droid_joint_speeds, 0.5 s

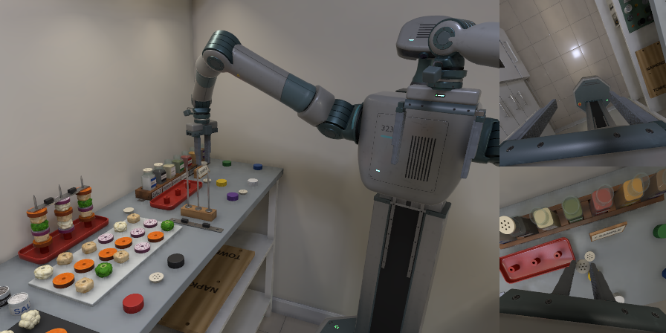R joints 132 40 96 100 -121 -54 -29, 157 -778 104, 0 1 -100, -99 15 0, 35. L joints 115 29 -71 129 -53 98 -73, 349 94 329, 0 0 -100, 0 -100 0, 128. Torso joints 709. Base. Camera 1161 208 563, -76 -56 -32, -60 80 2

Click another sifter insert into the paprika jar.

[0.15, 0.43, -0.20, -0.96, -0.30, -0.42, -0.18, 0.77, 0.00, 0.00, 0.00, 0.00, 0.00, 0.00, 0.00, 0.00, 0.001, 0.000, 0.000, 0.000]
